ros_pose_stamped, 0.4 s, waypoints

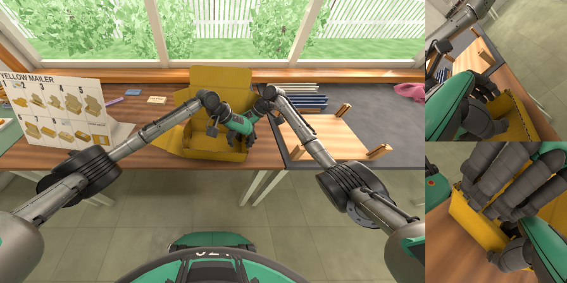R 532 -141 808, 1 -13 -99, -14 98 -13, 9, tips 16 35 124, 21 61 125, 4 57 125, -13 55 122, -28 56 110. L 448 -105 875, 1 -8 -100, 7 99 -8, 42, tips 15 -19 124, 21 -76 126, 4 -75 125, -13 -76 122, -28 -78 109. Base. Head 0 45. Camera 128 0 1301, 62 -1 -79, -1 -100 0
right_pose: {position: {x: 0.5322, y: -0.1411, z: 0.8076}, orientation: {x: -0.070, y: 0.995, z: -0.065, w: 0.001}}
right_gripper: {position: 0.0088}
right_thumb: {thumb_x: 0.0157, thumb_y: 0.0351, thumb_z: 0.1241}
right_index: {index_x: 0.0208, index_y: 0.0607, index_z: 0.1248}
right_middle: {middle_x: 0.0036, middle_y: 0.0572, middle_z: 0.1249}
right_ring: {ring_x: -0.0126, ring_y: 0.0545, ring_z: 0.1217}
right_little: {little_x: -0.0277, little_y: 0.0564, little_z: 0.1096}
left_pose: {position: {x: 0.4478, y: -0.1048, z: 0.8745}, orientation: {x: 0.033, y: 0.999, z: -0.038, w: 0.007}}
left_gripper: {position: 0.0420}
left_thumb: {thumb_x: 0.0152, thumb_y: -0.0185, thumb_z: 0.1242}
left_index: {index_x: 0.0214, index_y: -0.0764, index_z: 0.1256}
left_middle: {middle_x: 0.0040, middle_y: -0.0746, middle_z: 0.1251}
left_ring: {ring_x: -0.0126, ring_y: -0.0758, ring_z: 0.1215}
left_little: {little_x: -0.0275, little_y: -0.0775, little_z: 0.1092}
base: {forward: 0.0000, left: 0.0000, turn_left: 0.000}
head: {pan: -0.007, tilt: 0.793}

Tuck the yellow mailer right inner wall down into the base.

right_pose: {position: {x: 0.5329, y: -0.1414, z: 0.8067}, orientation: {x: -0.071, y: 0.995, z: -0.065, w: 0.001}}
right_gripper: {position: 0.0060}
right_thumb: {thumb_x: 0.0154, thumb_y: 0.0374, thumb_z: 0.1235}
right_index: {index_x: 0.0200, index_y: 0.0602, index_z: 0.1249}
right_middle: {middle_x: 0.0037, middle_y: 0.0567, middle_z: 0.1247}
right_ring: {ring_x: -0.0126, ring_y: 0.0549, ring_z: 0.1217}
right_little: {little_x: -0.0278, little_y: 0.0568, little_z: 0.1096}
left_pose: {position: {x: 0.4476, y: -0.1041, z: 0.8658}, orientation: {x: 0.035, y: 0.999, z: -0.030, w: 0.005}}
left_gripper: {position: 0.0442}
left_thumb: {thumb_x: 0.0153, thumb_y: -0.0184, thumb_z: 0.1242}
left_index: {index_x: 0.0205, index_y: -0.0706, index_z: 0.1247}
left_middle: {middle_x: 0.0031, middle_y: -0.0847, middle_z: 0.1281}
left_ring: {ring_x: -0.0126, ring_y: -0.0756, ring_z: 0.1215}
left_little: {little_x: -0.0275, little_y: -0.0774, little_z: 0.1092}
base: {forward: -0.0001, left: -0.0001, turn_left: 0.000}
